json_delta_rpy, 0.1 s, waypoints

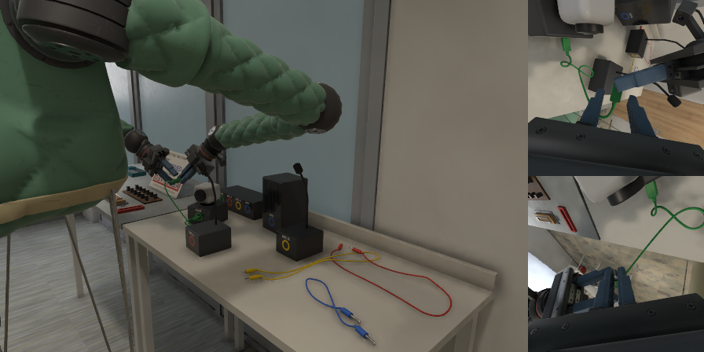R 551 410 200, -48 50 -72, 0 -82 -57, 8. L 524 429 206, 27 -79 -55, 0 -57 82, 37. Base. Camera -88 -784 539, 63 74 -24, 76 -65 0

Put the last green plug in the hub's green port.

{"right": {"position": {"x": 0.0, "y": 0.2, "z": 0.3}, "grip": 0.00}, "left": {"position": {"x": 0.8, "y": -10.2, "z": -7.0}, "rotation": {"roll": 0.0, "pitch": -0.1, "yaw": 0.0}}}
